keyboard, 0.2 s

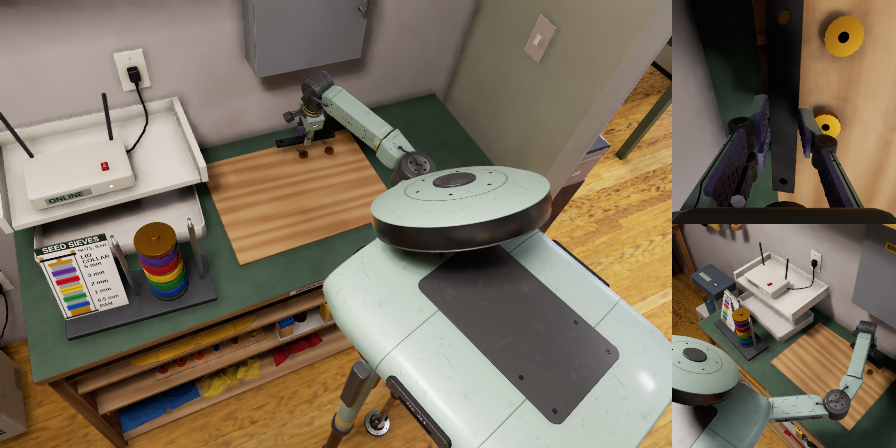R 22 1114 1162, -8 97 23, 34 24 -91, 26. Base. Camera 1975, 8 80 59, 99 -11 0

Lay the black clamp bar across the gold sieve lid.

> a8 r23 s24 x10
